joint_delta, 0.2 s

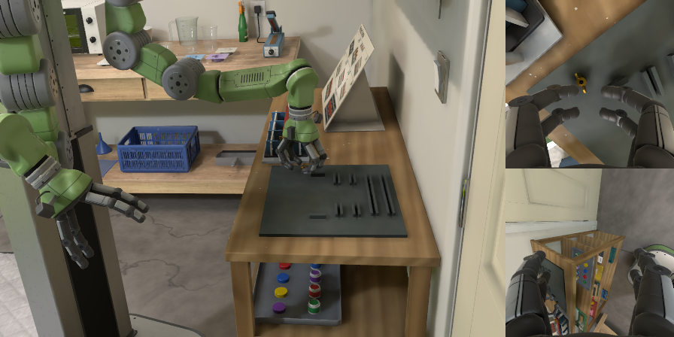R joints 56 -14 -8 146 163 143 -117, 335 -313 129, 56 22 -80, -73 -32 -60, 126, tips 18 -74 147, 18 74 147, -18 74 147, -18 -74 147. L joints 8 -8 58 49 138 121 -68, 510 256 24, 0 0 -100, 95 -32 0, 28, tips 18 22 130, 18 -22 130, -18 -22 131, -18 22 131. Torso joints 793. Base. Camera 937 -977 640, -38 82 -42, 92 39 -6

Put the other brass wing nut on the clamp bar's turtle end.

Ri500500500 L505486515507493512488501t500501500i500500500m500499500r500500500 B500500500
